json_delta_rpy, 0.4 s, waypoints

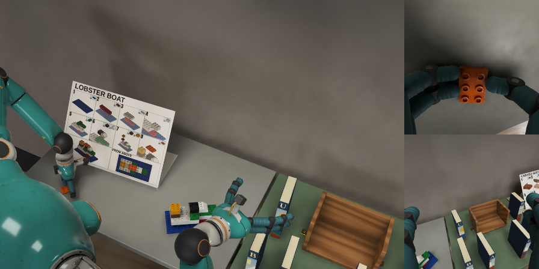R 427 -381 536, 98 7 -21, 6 -100 -4, 126, tips 0 -75 146, 12 74 147, -12 74 147. L 297 365 1, 0 0 -100, -29 -96 0, 27, tips 0 24 130, 12 -20 131, -12 -20 131. Base. Camera -214 -817 1439, 52 52 -68, 75 -66 6

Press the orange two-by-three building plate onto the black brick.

{"right": {"position": {"x": 0.1, "y": 0.0, "z": -0.1}}, "left": {"position": {"x": -0.1, "y": -0.2, "z": -0.4}, "grip": 0.09, "thumb": {"thumb_x": 0.0, "thumb_y": -2.9, "thumb_z": -2.2}, "index": {"index_x": 0.0, "index_y": 3.1, "index_z": -0.3}, "middle": {"middle_x": 0.0, "middle_y": 3.4, "middle_z": -1.2}}}
